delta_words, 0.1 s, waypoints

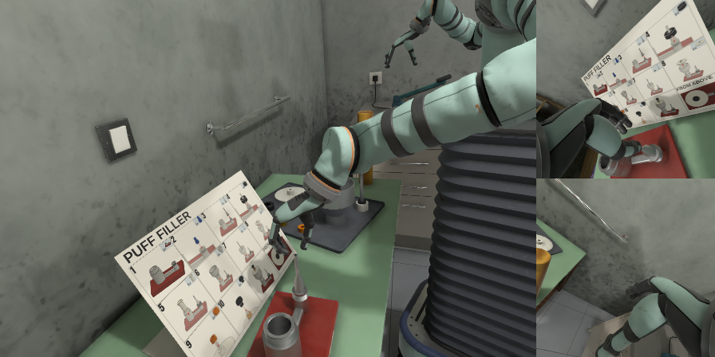R 478 91 1163, 0 100 0, -74 0 68, 81, tips 13 -10 103, 18 89 104, 3 90 105. L 4 328 461, -2 100 0, 100 2 8, 23, tips 13 -22 105, 18 -59 105, 3 -57 105. Base. Camera 489, -5 38 92, 99 13 0

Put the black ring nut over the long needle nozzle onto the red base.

R away 1 tipaway 0t500500500 L left 1 up 10 away 46 tipaway 0 close 1t500500500i500502500m500499500 B500499500
